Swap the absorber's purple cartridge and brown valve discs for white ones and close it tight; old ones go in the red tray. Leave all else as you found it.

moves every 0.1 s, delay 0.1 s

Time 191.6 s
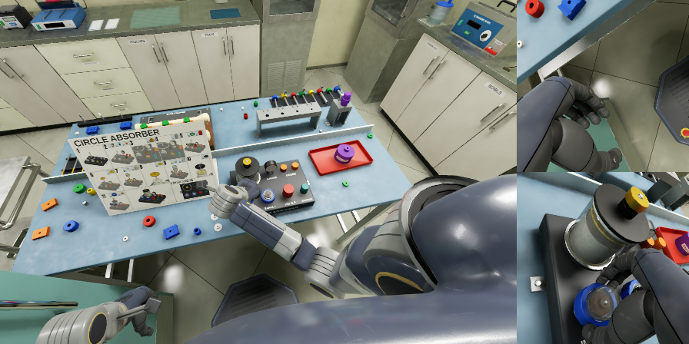C556 R488668328500600499526501596049t516515624i523579625m506579625r490540560l479540554e546634257 L429663240514588455527453416040t515481624i521426625m504426626r488425622l473423609e439602164 E482556

R500500499501450501500r500501498l500501498
R500499499501453501500
R500500499500456500500
R500500499500458500500r499501499l500501499
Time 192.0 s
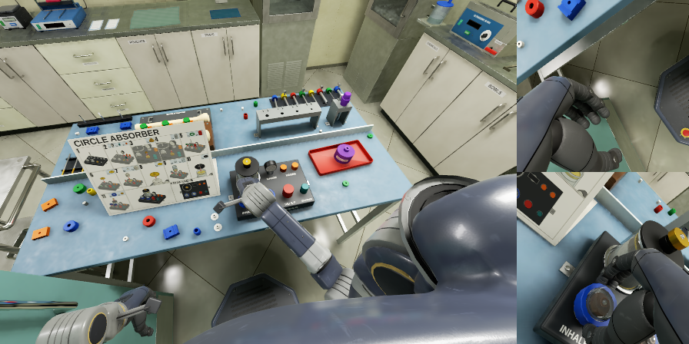C556 R488668328500600499456500590049t515515624i523579625m506579625r490541558l479541552e551633248 L429663240514588455527453416040t515481624i521426625m504426626r488425622l473423609e439602164 E482556

R500500499501458500500
R500500499500456500500
R500500499500452500500i500493499r500501499
R500500499500448500500
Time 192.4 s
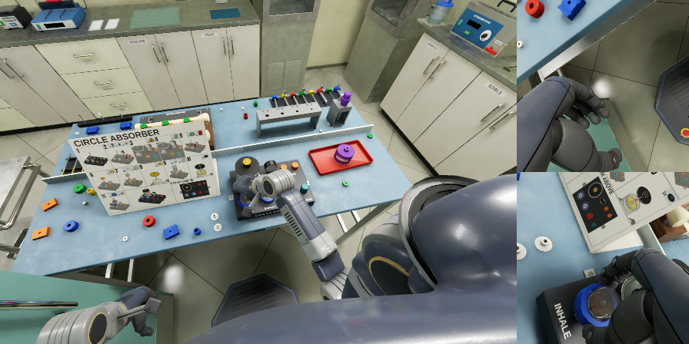C556 R488668328501600500411501545049t515515624i523579625m506579625r490541557l478541552e546634255 L429663240514588455527453416040t515481624i521426625m504426626r488425622l473423609e439602164 E482556

R500500499500446500500
R500499499500446500500
R500499499500447500500
R500499499500453500500t500509499i500496500m500496499
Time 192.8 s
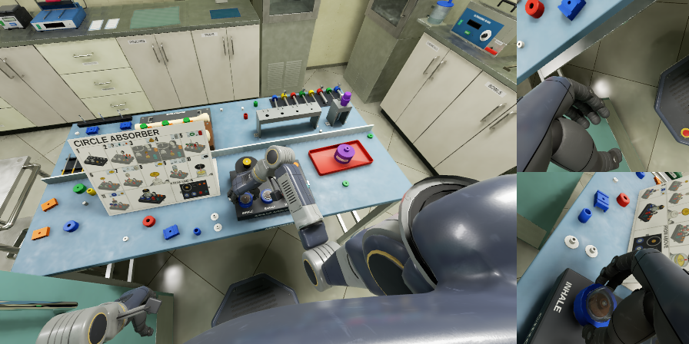C556 R488668328500600500405500467049t515514624i524578625m506578625r490542556l478542551e537632273 L429663240514588455527453416040t515481624i521426625m504426626r488425622l473423609e439602163 E482556

R501499499500472500500t500502500i500499500m500499500
R501499499500490500500t500499500i500501500m500501500
R501499498500497500500t499498500i500502500m500503500
R501500499500505500500t499497500i500504500m500504500
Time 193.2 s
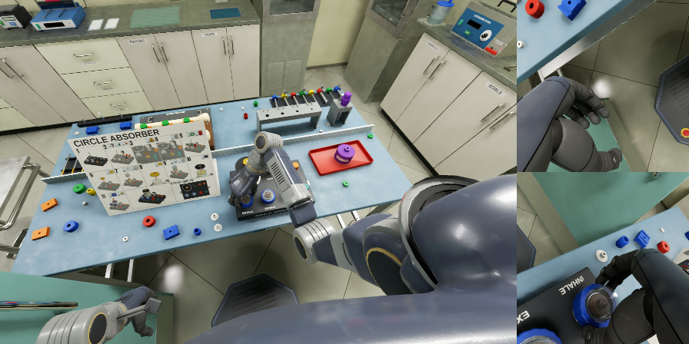C556 R488668328500600500423500436052t516513624i524579625m506579625r490542556l478542551e536630280 L429663240514588455527453416040t515481624i521426625m504426626r488425622l473423609e439602163 E482556

R500500500500526500500
R500500499500545500500t500498500m500502500r500500501l500500501
R501500498500553500500t500499500r500500503
R502499499500554500500r500499503l501498505
